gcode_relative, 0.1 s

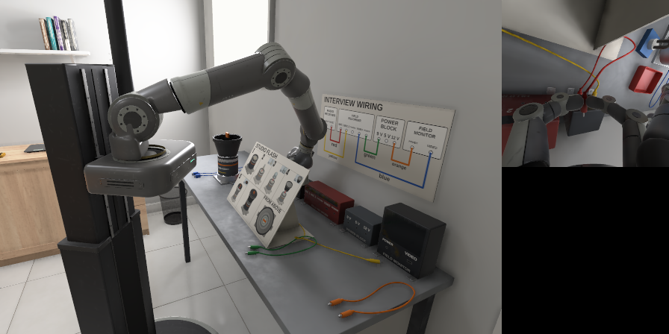R 471 512 101, -26 28 -92, -65 66 38, 3, tips 0 -15 157, 30 126 155, 0 11 160, -30 124 158. Base. Camera 463 -691 579, -14 93 -33, 99 15 1

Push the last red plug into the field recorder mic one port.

G91 G1 X6.5 Y-11.8 Z-14.1 A0.2 B0.1 C-2.5 S0.0
